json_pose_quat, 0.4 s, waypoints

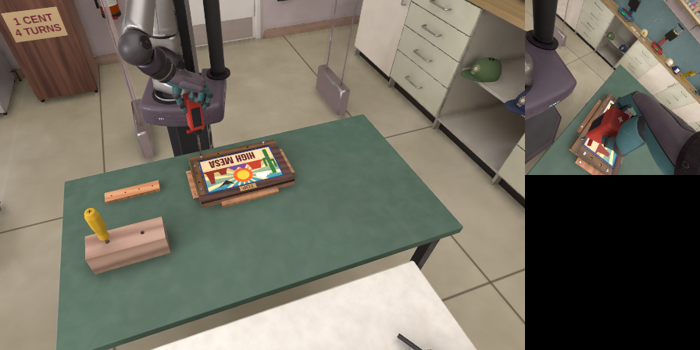R 290 114 1070, 0 0 -100, -40 92 0, 35, tips 14 21 124, 24 71 125, 7 72 125, -10 43 56, -22 42 51. Base. Camera 1136 291 1675, -69 1 -73, 2 100 0
{"arm": {"position": [0.290, 0.114, 1.070], "rotation": [0.001, -0.205, 0.979, 0.001], "gripper": 0.035, "thumb": [0.014, 0.021, 0.124], "index": [0.024, 0.071, 0.125], "middle": [0.007, 0.072, 0.125], "ring": [-0.010, 0.043, 0.056], "little": [-0.022, 0.042, 0.051]}, "base": [0.000, 0.000, 0.000]}

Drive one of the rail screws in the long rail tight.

{"arm": {"position": [0.290, 0.114, 1.066], "rotation": [0.000, -0.205, 0.979, 0.000], "gripper": 0.020, "thumb": [0.020, 0.064, 0.106], "index": [0.021, 0.050, 0.119], "middle": [0.005, 0.050, 0.117], "ring": [-0.011, 0.043, 0.056]}}
